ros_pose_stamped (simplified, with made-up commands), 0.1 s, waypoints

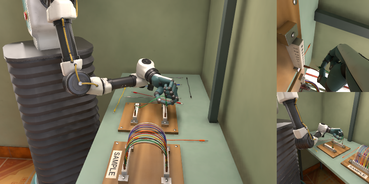R 293 -513 77, -56 -73 -39, 78 -62 6, 0, tips 18 37 106, 19 51 108, 7 45 63, -10 43 56, -22 42 51. Base. Camera -186 -1141 513, 44 78 -44, 87 -49 -1
pose: {position: {x: 0.2935, y: -0.5130, z: 0.0769}, orientation: {x: 0.757, y: 0.348, z: -0.487, w: 0.261}}
gripper: {position: 0.0000}
thumb: {thumb_x: 0.0181, thumb_y: 0.0370, thumb_z: 0.1060}
index: {index_x: 0.0191, index_y: 0.0509, index_z: 0.1085}
middle: {middle_x: 0.0065, middle_y: 0.0446, middle_z: 0.0628}
ring: {ring_x: -0.0098, ring_y: 0.0425, ring_z: 0.0559}
little: {little_x: -0.0221, little_y: 0.0416, little_z: 0.0512}
base: {forward: 0.0000, left: 0.0000, turn_left: 0.000}

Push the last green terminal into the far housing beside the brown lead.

pose: {position: {x: 0.2890, y: -0.5143, z: 0.0696}, orientation: {x: 0.723, y: 0.365, z: -0.520, w: 0.272}}
gripper: {position: 0.0008}
thumb: {thumb_x: 0.0210, thumb_y: 0.0597, thumb_z: 0.0905}
index: {index_x: 0.0251, index_y: 0.0279, index_z: 0.0865}
middle: {middle_x: 0.0065, middle_y: 0.0446, middle_z: 0.0627}
ring: {ring_x: -0.0100, ring_y: 0.0425, ring_z: 0.0556}
little: {little_x: -0.0221, little_y: 0.0416, little_z: 0.0504}
base: {forward: 0.0000, left: 0.0000, turn_left: -0.001}
